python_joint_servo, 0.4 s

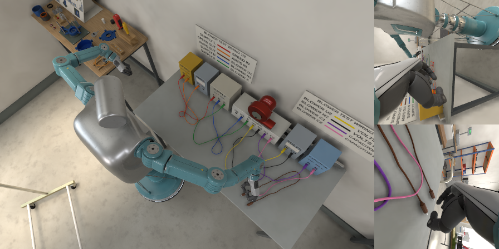R joints 73 72 -100 61 69 -99 95, 260 -658 36, -52 23 -82, -40 -92 0, 12, tips 17 28 107, 17 67 108, 6 43 74. L joints 47 95 -63 96 149 -64 -152, 380 424 140, 58 -27 -77, 42 91 0, 13, tips 17 -27 107, 17 -67 108, 6 -44 74. Torso joints 352. Base. Camera 22 -631 1358, 23 35 -91, 68 -72 -11
right.servo_j([1.277, 1.252, -1.749, 1.058, 1.203, -1.722, 1.658])
right.gripper.move(0.012)
right.move_thumb(0.017, 0.028, 0.107)
right.move_index(0.017, 0.067, 0.108)
right.move_middle(0.006, 0.043, 0.074)
left.servo_j([0.820, 1.660, -1.103, 1.672, 2.600, -1.118, -2.656])
left.gripper.move(0.013)
left.move_thumb(0.017, -0.027, 0.107)
left.move_index(0.017, -0.067, 0.108)
left.move_middle(0.006, -0.044, 0.074)
torso.move(0.352)
base.move(0.000, 0.000, 0.000)

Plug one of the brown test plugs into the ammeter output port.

right.servo_j([1.181, 1.165, -1.747, 0.915, 1.240, -1.632, 1.638])
right.gripper.move(0.013)
left.move_index(0.017, -0.066, 0.108)
